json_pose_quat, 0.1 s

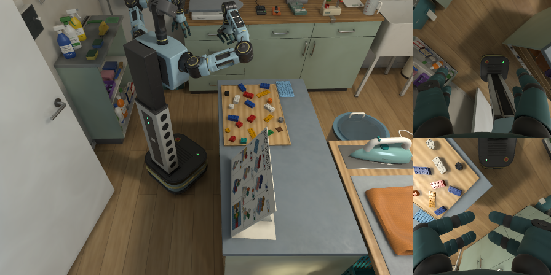R 415 -179 1145, 0 0 -100, 0 100 0, 19, tips 19 -18 109, 19 17 109, -19 17 109, -19 -17 109. L 363 194 1120, 0 0 -100, 0 -100 0, 112, tips 19 66 131, 19 -66 131, -19 -66 131, -19 66 131. Base. Camera -809 -1179 2037, 47 47 -75, 68 -73 -3
{"right": {"position": [0.415, -0.179, 1.145], "rotation": [0.001, 0.000, -1.000, -0.001], "gripper": 0.019, "thumb": [0.019, -0.018, 0.109], "index": [0.019, 0.017, 0.109], "middle": [-0.019, 0.017, 0.109], "ring": [-0.019, -0.017, 0.109]}, "left": {"position": [0.363, 0.194, 1.120], "rotation": [0.000, 1.000, 0.000, -0.001], "gripper": 0.112, "thumb": [0.019, 0.066, 0.131], "index": [0.019, -0.066, 0.131], "middle": [-0.019, -0.066, 0.131], "ring": [-0.019, 0.066, 0.131]}, "base": [0.000, 0.000, 0.000]}

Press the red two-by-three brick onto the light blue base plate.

{"right": {"position": [0.414, -0.179, 1.145], "ring": [-0.019, -0.018, 0.109]}, "base": [0.004, 0.012, -0.122]}
